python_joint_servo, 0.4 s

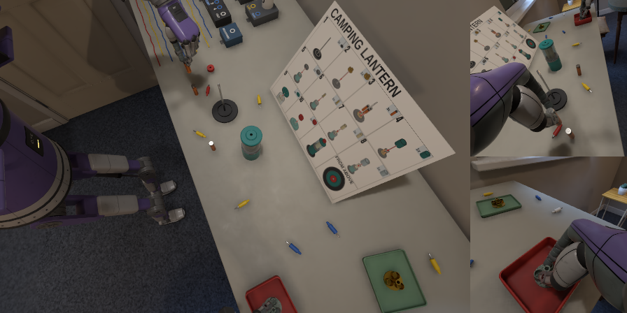R joints 48 93 -68 91 16 -16 137, 431 -574 29, 44 27 -85, 51 -86 -1, 3, tips 15 33 124, 16 57 125, 6 46 63, -10 43 55. L joints 120 54 -107 106 114 -45 -17, 460 111 163, -18 -10 -98, -49 87 0, 2, tips 15 -35 124, 16 -59 125, 7 -45 62, -11 -43 56. Torso joints 467. Base. Camera 457 -393 681, 5 32 -94, 93 -37 -8
right.servo_j([0.833, 1.625, -1.188, 1.588, 0.283, -0.280, 2.400])
right.gripper.move(0.003)
right.move_thumb(0.015, 0.033, 0.124)
right.move_index(0.016, 0.057, 0.125)
right.move_middle(0.006, 0.046, 0.063)
right.move_ring(-0.010, 0.043, 0.055)
left.servo_j([2.088, 0.949, -1.861, 1.851, 1.984, -0.793, -0.292])
left.gripper.move(0.002)
left.move_thumb(0.015, -0.035, 0.124)
left.move_index(0.016, -0.059, 0.125)
left.move_middle(0.007, -0.045, 0.062)
left.move_ring(-0.011, -0.043, 0.056)
torso.move(0.467)
base.move(0.000, 0.000, 0.000)

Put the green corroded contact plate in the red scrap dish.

right.servo_j([0.832, 1.625, -1.187, 1.586, 0.289, -0.279, 2.394])
right.gripper.move(0.009)
right.move_thumb(0.015, 0.029, 0.124)
right.move_index(0.015, 0.063, 0.125)
right.move_middle(0.006, 0.046, 0.062)
right.move_ring(-0.010, 0.042, 0.056)
left.servo_j([2.088, 0.949, -1.860, 1.850, 1.985, -0.794, -0.292])
left.gripper.move(0.000)
left.move_thumb(0.016, -0.049, 0.120)
left.move_index(0.017, -0.046, 0.122)
